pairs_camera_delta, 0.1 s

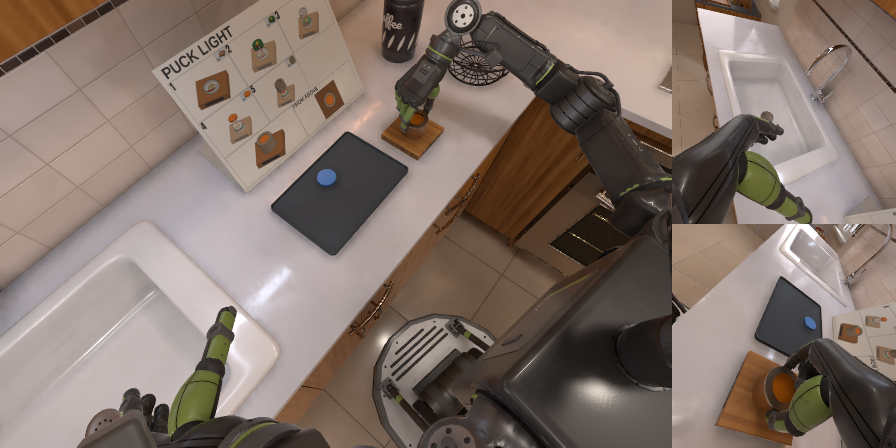R 185 -243 812, 5 45 89, -76 60 -26, 35, tips 14 12 124, 16 80 125, 7 43 71, -10 40 63, -21 40 56. L -142 127 318, -32 -41 85, 73 -68 -6, 96, tips 15 12 123, 21 -106 124, 4 -106 125, -13 -107 122, -28 -104 102. Base. Camera 684, -5 -44 -90

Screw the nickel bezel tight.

R: position x=+1 y=+0 z=+4 rotation rx=+1.3 ry=+10.9 rz=+21.9 grip=-15 thumb thumb_x=+2 thumb_y=+26 thumb_z=-4 index index_x=+1 index_y=-25 index_z=-5 middle middle_x=+0 middle_y=+0 middle_z=-3 ring ring_x=+0 ring_y=+0 ring_z=-1 little little_x=+0 little_y=+0 little_z=-2 | L: position x=+1 y=+0 z=+0 rotation rx=+0.0 ry=-0.1 rz=+0.0 | base forward=+0 left=+0 turn_left=+0.0
